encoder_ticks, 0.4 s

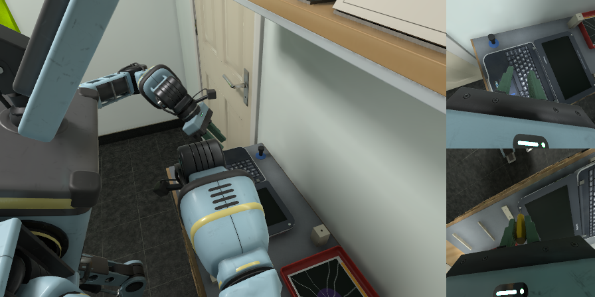R joints 121 43 -84 131 -81 94 -79, 362 -149 141, 0 1 -100, 22 98 1, 19. L joints 100 49 -68 132 -122 77 49, 486 127 146, 54 -33 -77, -52 -86 0, 31. Torso joints 410. Base. Camera 290 -484 663, 24 72 -65, 94 -35 -3
3427,2534,1097,3538,1128,3122,1154,19,3183,2607,1270,3550,662,2928,2607,31,410,0,0,2048

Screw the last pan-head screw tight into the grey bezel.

3405,2533,1117,3538,1120,3139,630,0,3184,2607,1270,3550,662,2928,2607,31,409,0,0,2048
